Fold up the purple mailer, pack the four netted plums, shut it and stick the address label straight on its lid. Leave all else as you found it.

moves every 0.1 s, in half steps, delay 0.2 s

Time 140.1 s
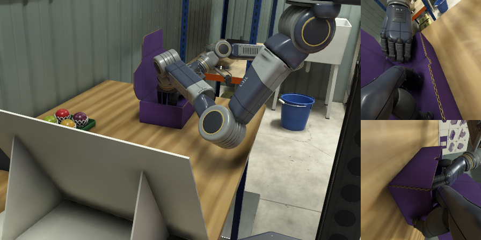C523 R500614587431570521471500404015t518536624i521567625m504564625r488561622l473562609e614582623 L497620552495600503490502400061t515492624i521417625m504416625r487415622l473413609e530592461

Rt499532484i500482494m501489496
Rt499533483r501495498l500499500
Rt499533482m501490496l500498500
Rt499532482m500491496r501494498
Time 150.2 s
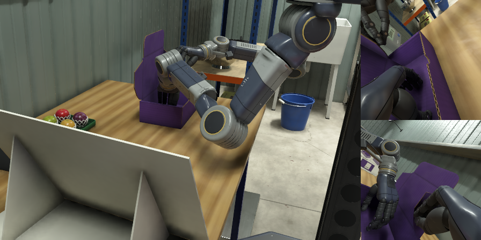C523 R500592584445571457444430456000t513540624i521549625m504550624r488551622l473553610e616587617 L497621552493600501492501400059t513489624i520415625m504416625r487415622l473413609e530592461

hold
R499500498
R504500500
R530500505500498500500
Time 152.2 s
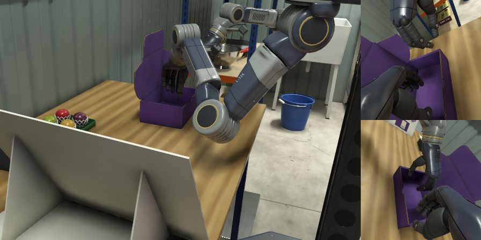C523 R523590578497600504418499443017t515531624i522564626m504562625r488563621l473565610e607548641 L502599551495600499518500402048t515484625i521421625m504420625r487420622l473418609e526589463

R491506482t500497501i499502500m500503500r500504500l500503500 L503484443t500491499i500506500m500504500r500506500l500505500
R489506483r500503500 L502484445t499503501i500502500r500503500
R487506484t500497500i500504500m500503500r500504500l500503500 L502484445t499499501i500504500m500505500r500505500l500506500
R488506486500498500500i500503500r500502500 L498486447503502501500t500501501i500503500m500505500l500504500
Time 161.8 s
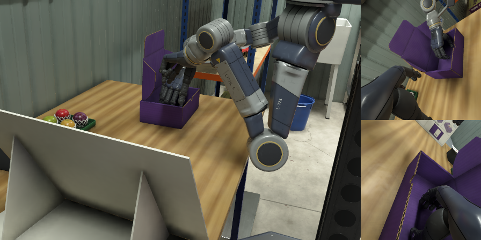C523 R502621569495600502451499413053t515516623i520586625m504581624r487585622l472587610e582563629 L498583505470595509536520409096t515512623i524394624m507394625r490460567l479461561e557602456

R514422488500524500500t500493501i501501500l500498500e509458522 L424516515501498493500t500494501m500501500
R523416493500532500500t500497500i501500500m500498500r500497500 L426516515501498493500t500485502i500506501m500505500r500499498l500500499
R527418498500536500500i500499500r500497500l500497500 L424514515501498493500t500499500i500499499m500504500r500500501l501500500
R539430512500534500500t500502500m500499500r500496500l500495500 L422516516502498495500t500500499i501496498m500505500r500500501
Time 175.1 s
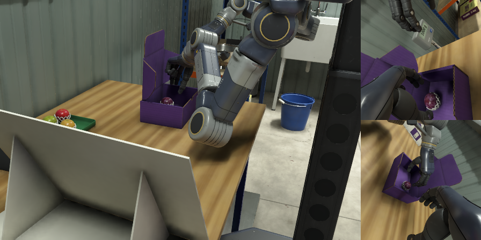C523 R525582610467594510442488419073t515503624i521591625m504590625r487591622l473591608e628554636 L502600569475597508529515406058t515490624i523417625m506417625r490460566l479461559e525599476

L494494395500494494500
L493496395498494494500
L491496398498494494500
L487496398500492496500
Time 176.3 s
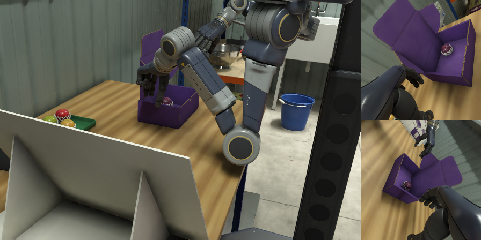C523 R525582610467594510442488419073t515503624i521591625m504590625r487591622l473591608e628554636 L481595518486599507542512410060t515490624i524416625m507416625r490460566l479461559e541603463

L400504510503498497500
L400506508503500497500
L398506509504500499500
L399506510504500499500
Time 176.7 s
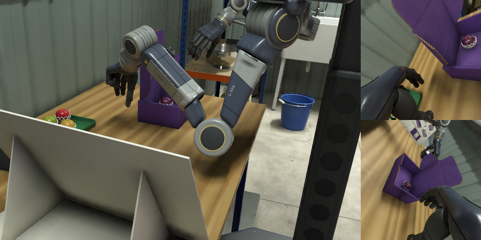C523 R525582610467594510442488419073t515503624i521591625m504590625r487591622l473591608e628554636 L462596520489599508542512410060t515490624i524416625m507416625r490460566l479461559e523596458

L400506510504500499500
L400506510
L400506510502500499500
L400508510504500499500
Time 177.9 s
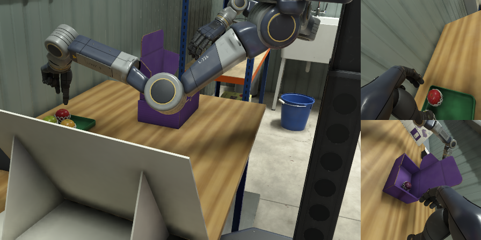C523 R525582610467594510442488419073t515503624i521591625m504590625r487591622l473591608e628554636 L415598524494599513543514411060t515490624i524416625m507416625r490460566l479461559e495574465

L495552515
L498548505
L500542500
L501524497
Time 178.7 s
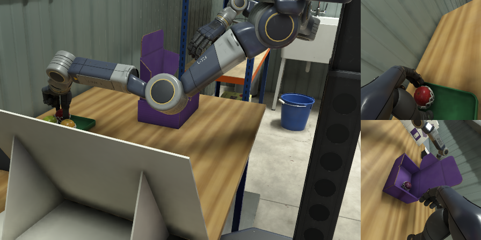C523 R525582610467594510442488419073t515503624i521591625m504590625r487591622l473591608e628554636 L412616529494599513543514411060t515490624i524416625m507416625r490460566l479461559e496575470

Li500512500m500512500
Lt500497500i500501500m500501500
Lt500493499i500499500m500501499r500500497l500500498
Lt500492499i500500499m500502499l501500497
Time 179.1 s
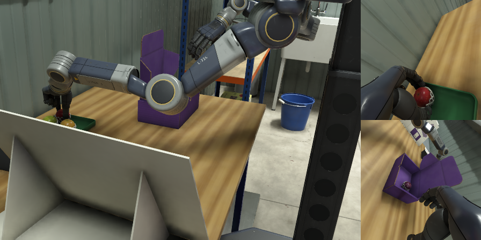C523 R525582610467594510442488419073t515503624i521591625m504590625r487591622l473591608e628554636 L413616530494599513543514411043t515483624i524426626m507424626r490460566l479461559e496576470

Lt500492499i500504499m500505498r500500497
Li500505499m500507498r500500497l501499498
Lt500493499r500500497l500500498
Lr500500497l500500498
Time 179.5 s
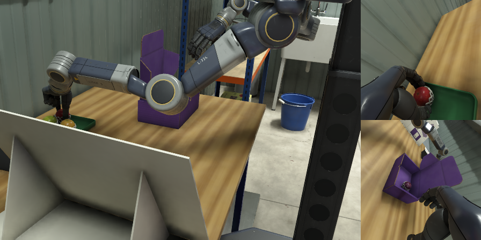C523 R525582610467594510442488419073t515503624i521591625m504590625r487591622l473591608e628554636 L413616529494599513543514411042t515481624i524425625m507423625r490460563l479461557e496576470

Lt500492499i499503500r500500497l500500498
L501492497m499505499l500499498
L501468497r500499497l500499498
L504442499
L525436497498500501500i500502500l500499498
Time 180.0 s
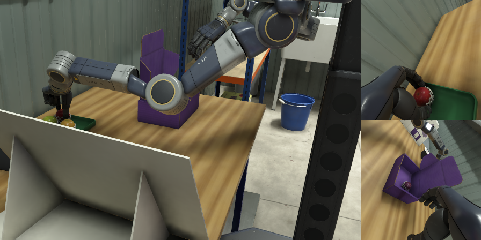C523 R525582610467594510442488419073t515503624i521591625m504590625r487591622l473591608e628554636 L413616529494599513543514411041t515481624i524426625m507424625r490460559l479460554e496576470

L552446490r499499499
L578464486499502503500
L595478484498502505500
L604486484497502503500r500498499e561552469
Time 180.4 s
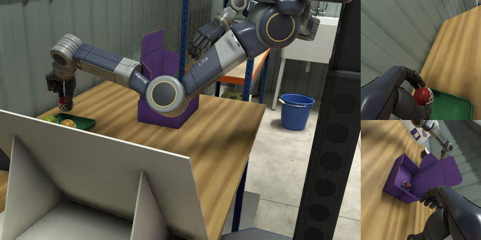C523 R525582610467594510442488419073t515503624i521591625m504590625r487591622l473591608e628554636 L418604529493599512543514411041t515480624i523426625m506424625r490459557l478459551e497577466

L605488484498502501500e561546474
L605488482498502501500
L605488482497502503500
L604488484497504503500
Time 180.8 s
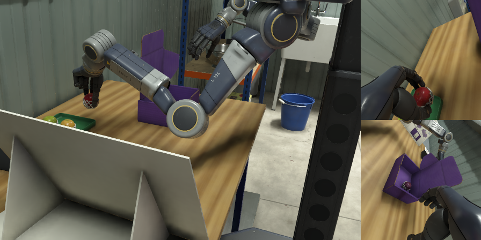C523 R525582610467594510442488419073t515503624i521591625m504590625r487591622l473591608e628554636 L439600525490599510542514410041t515480624i524426625m506424625r490457556l478458551e511589460

L604486484496504501500
L605486482496502501500
L605488482496502501500
L604488484497502503500
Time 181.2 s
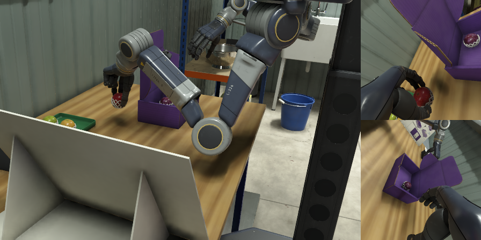C523 R525582610467594510442488419073t515503624i521591625m504590625r487591622l473591608e628554636 L462597522487599509540513409041t515480624i524426625m506424625r490457556l478458551e526597459

L604488491497504503500
L602490507
L597492526497506499500
L577494553495508498500
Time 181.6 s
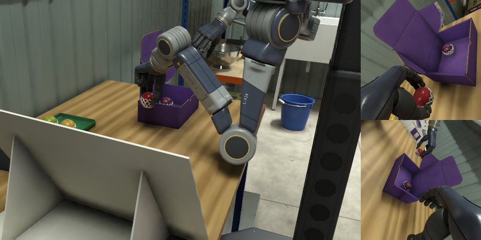C523 R525582610467594510442488419073t515503624i521591625m504590625r487591622l473591608e628554636 L484594519484598507539513409041t515480624i524426625m506424625r490457556l478458551e544604465

L556498576495508498500
L537502593497508497500e428490486
L527502599499506496500e400480493
L520502600499506496500e393474513
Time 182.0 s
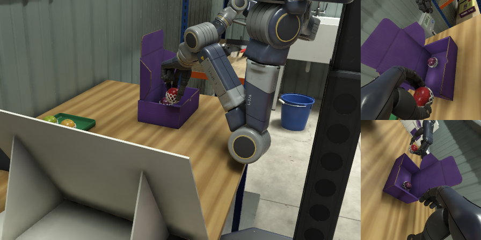C523 R525582610467594510442488419073t515503624i521591625m504590625r487591622l473591608e628554636 L501593530485599505535510407041t515480624i524426625m506424625r490457556l478458551e548605469

L520502600500508496500e404470534
L520508600500508496500
L516518593500506496500t499493499m501504500
L506542564501504497500
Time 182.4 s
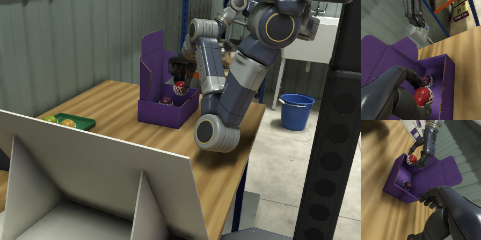C523 R525582610467594510442488419073t515503624i521591625m504590625r487591622l473591608e628554636 L506594552488599503530507405041t515480624i524426625m506424625r490457556l478458551e526599471

L496566534t499492498i500504499m501506499
L492572512
L494566500
L497556497
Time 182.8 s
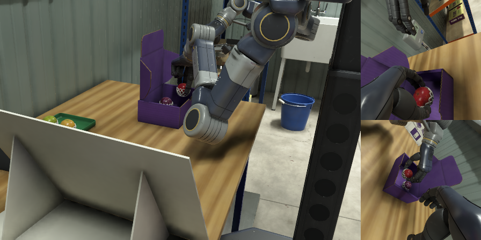C523 R525582610467594510442488420073t515503624i521591625m504590625r487591622l473591608e628554636 L508603567490599503527506404041t514480624i524426625m507424626r490457556l478458551e522598477

L499544498t500493499i499502500m500504499
L499524498t500498500i500501500m500501500
Lt500501500i500499500m500499500
Lt500502500i500498500m500498500
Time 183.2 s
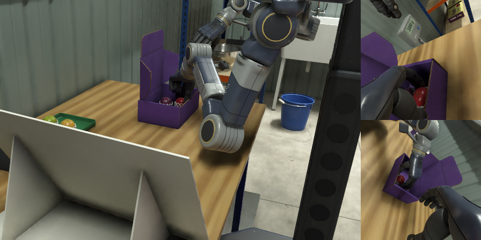C523 R525582610467594510442488419073t515503624i521591625m504590625r487591622l473591608e628554636 L507615568490599504527506404040t514480624i524426625m507424626r490457556l478458551e532602473

Lt500503500i500496500m500496500
Lt500504500i500495500m500496500
Lt501507500i500493500m500495500r500502504l500501504
Ll500501503
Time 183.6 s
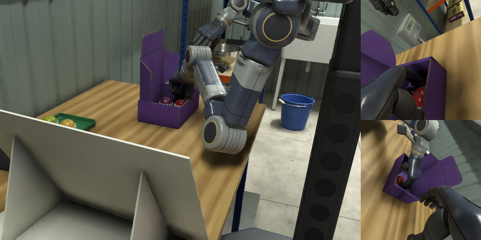C523 R525582610467594510442488419073t515503624i521591625m504590625r487591622l473591608e628554636 L507616568490599504527506404045t514483624i524424625m507422626r490457556l478458551e533602473

Lr500502507l501502506
Lm499499500r500501504l500501503
Lt501501501r500500504l500500503
Lr500500502l500500502
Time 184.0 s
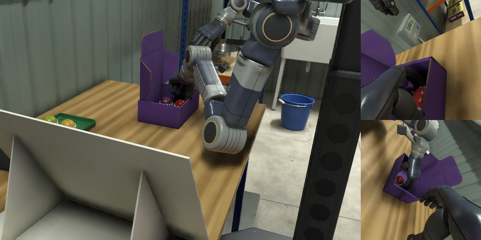C523 R525582610467594510442488420073t515503624i521591625m504590625r487591622l473591608e628554636 L507616568490599504527506404057t514489624i524418625m507417626r490459559l478459554e533602473

Lr500500502l501501502
Lr500500502l501500501
Ll501500501
L502494499r500501501
L503462497
L504428494e439478516
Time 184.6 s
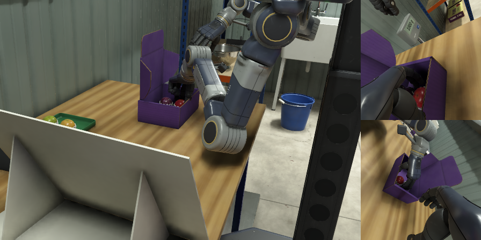C523 R525582610467594510442488419073t515503624i521591625m504590625r487591622l473591608e628554636 L507616568490599504527506404058t515490625i524417625m506417626r490459565l479461559e533602473

L507412480
L506414461500498500500
L498444430501496502500
L487476402501494504500i500499501
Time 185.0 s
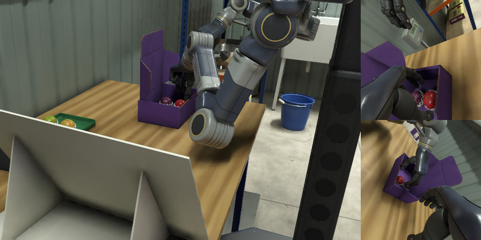C523 R525582610467594510442488420073t515503624i521591625m504590625r487591622l473591608e628554636 L508603566490599504527507404058t515490625i524417625m506416626r490460566l479461559e524598475

L482492391501492504500
L481494389501492504500i500499500
L478496392501494504500
L473496395501494504500t500501500m500499500
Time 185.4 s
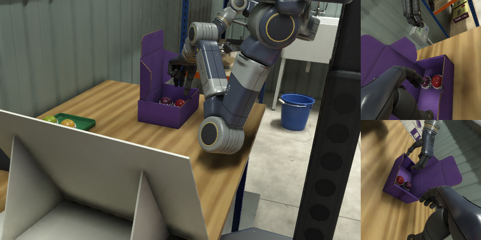C523 R525582610467594510442488419073t515503624i521591625m504590625r487591622l473591608e628554636 L506595547487599505531509405059t515490625i524416626m506416626r490460566l479461559e534602469

L460498400501492502500
L444500408500492500500
L423504427502494499500
L407504447504496499500
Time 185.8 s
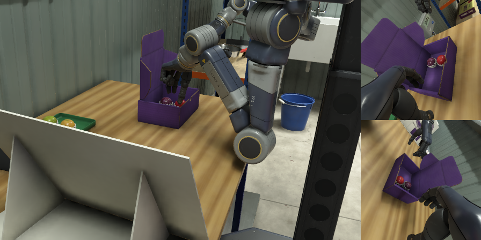C523 R525582610467594510442488419073t515503624i521591625m504590625r487591622l473591608e628554636 L501594528485599506535511407059t515490625i524416625m506416626r490460566l479461559e554605470

L399504463503498497500e421480443
L395506473503498497500e418472445
L394506478503496497500
L396506481503498497500
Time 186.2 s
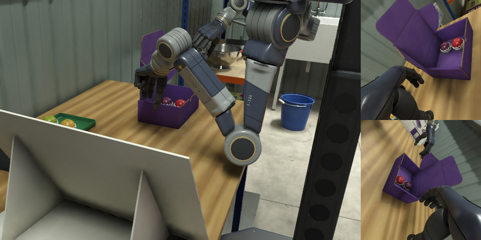C523 R525582610467594510442488419073t515503624i521591625m504590625r487591622l473591608e628554636 L480595513486599508539512409060t515491625i524416625m506416626r490460566l479461559e541603462

L395506484503498497500
L394506482503496497500
L394506482503498497500
L395506484503498497500
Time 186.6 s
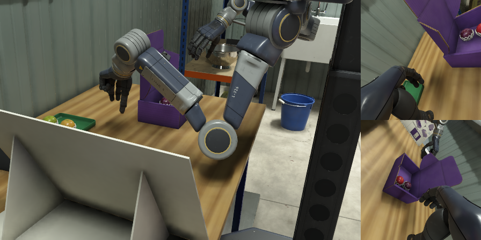C523 R525582610467594510442488419073t515503624i521591625m504590625r487591622l473591608e628554636 L456596509490599509541513410060t515491625i524416625m506416626r490460566l479461559e524595454

L395508484504498499500
L403508485504498499500
L442504491502498499500
L481502497
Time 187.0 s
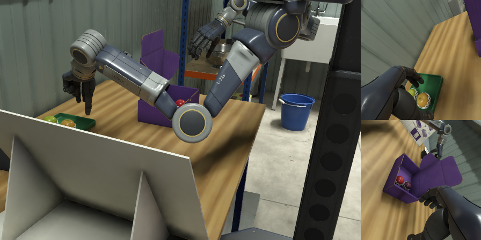C523 R525582610467594510442488419073t515503624i521591625m504590625r487591622l473591608e628554636 L433598505493599512543513410060t515491625i524416625m506416626r490460566l479461559e509585453

hold
L504500500
hold
hold
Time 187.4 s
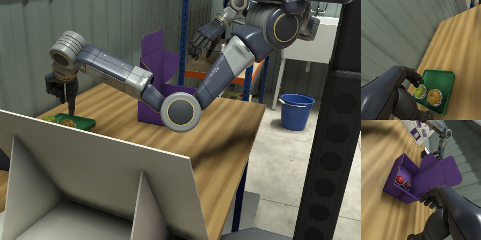C523 R525582610467594510442488419073t515503624i521591625m504590625r487591622l473591608e628554636 L425598504494599513543514411060t515491625i524416625m506416626r490460566l479461559e504581453

L503502501
hold
hold
hold
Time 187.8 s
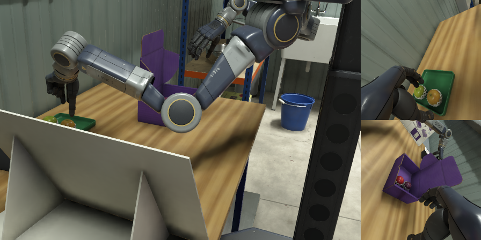C523 R525582610467594510442489419073t515503624i521591625m504590625r487591622l473591608e628554636 L425598504494599512543514411060t515491625i524416625m506416626r490460566l479461559e505581454

L495526515
L488552529
L488558524e501504513
L493552514
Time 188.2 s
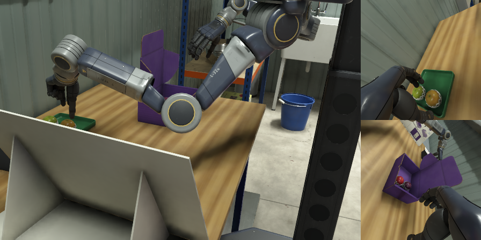C523 R525582609467594510442489419073t515503624i521591625m504590625r487591622l473591608e628554636 L424603506494599513543514411060t515491625i524416625m506416626r490460566l479461559e505582454

L498546505
L501540502
L501524497
hold
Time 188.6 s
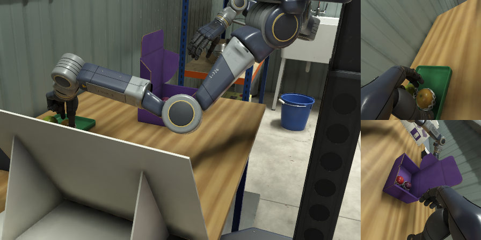C523 R525582610467594510442488419073t515503624i521591625m504590625r487591622l473591608e628554636 L422614509494599512543514411060t515491625i524416625m506416626r490460566l479461559e506583457

L502508499t500493500i500509500m500509500
Lt500489500i500512500m500512500
Li500511500m500511500
Lt500491500m500500499
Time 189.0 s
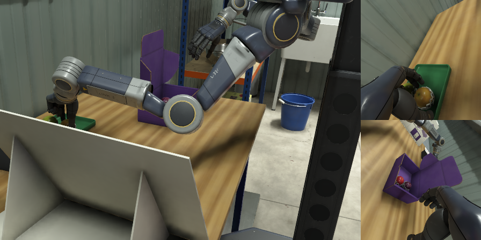C523 R525582610467594510442488419073t515503624i521591625m504590625r487591622l473591608e628554636 L422615509494599512543513411054t515490625i524421625m506420626r490460566l479461559e506584457

Lt500499499i499500500m500502499
Lt500494499i499501500m500504499r500499498l500500498
Lt500493499i499503499m500506499r500500497
Lt500491499i500505499m500507499r500500497l501500497
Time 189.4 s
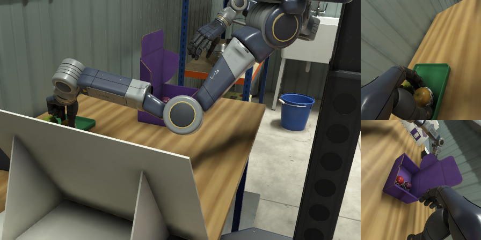C523 R525582610467594510442488419073t515503624i521591625m504590625r487591622l473591608e628554636 L422616509494599512543514411044t515484625i524426626m506424625r490460566l479461559e506584457

Lr500500497
Lr500500497l501500498
Lr500500497l500500498
Lr500500497l500500498
hold
Lr500499497l500499498
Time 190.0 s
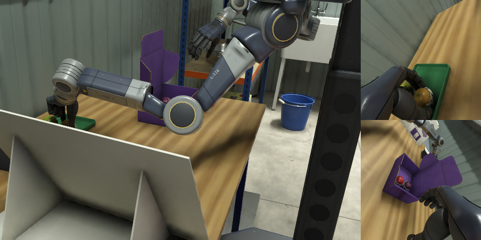C523 R525582610467594510442488419073t515503624i521591625m504590625r487591622l473591608e628554636 L422616509494599512543514411041t515483624i524428625m506426625r490460560l479461555e506584457

hold
L501496497
Lr499499499l500499499
hold
hold
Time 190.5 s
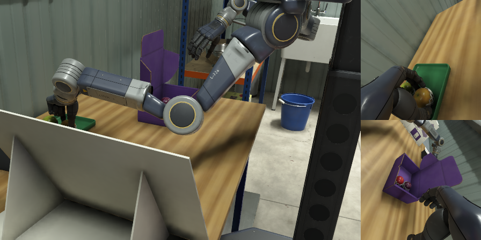C523 R525582610467594510442488419073t515503624i521591625m504590625r487591622l473591608e628554636 L422616509494599512543514411041t515483624i524428625m506426625r491459557l479460552e506584457

L502468499r500499499l500499499
L506440500
L526434500
L551446503498500501500
L578464506497502503500
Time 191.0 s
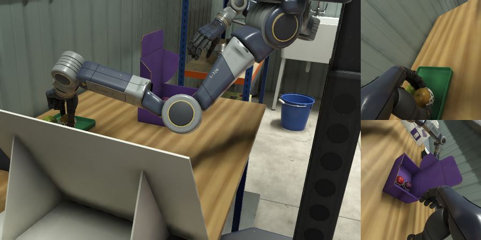C523 R525582610467594510442489419073t515503624i521591625m504590625r487591622l473591608e628554636 L422609509493599512543514411041t515483624i524428625m506426625r490458556l478458551e505583457

L597478506
L606484507499502503500e562544493
L605484510497502503500e561538497
L605486510497504503500
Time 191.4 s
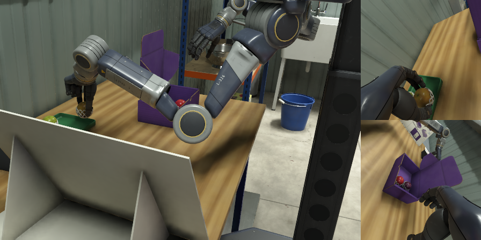C523 R525582610467594510442488419073t515503624i521591625m504590625r487591622l473591608e628554636 L438601510492599511543514411041t515483624i524428625m506426625r490458556l478458551e514589455

L605486510497504503500
L606486507497502503500
L607486509497502503500
L605486510497504503500
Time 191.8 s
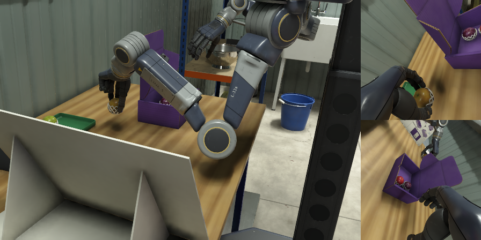C523 R525582610467594510442489419073t515503624i521591625m504590625r487591622l473591608e628554636 L461598512488599509540513410041t515483624i524428625m506426625r490458556l478458551e528598456

L602486513496504501500
L598488525497504503500
L592490543498506505500
L570494567498508505500
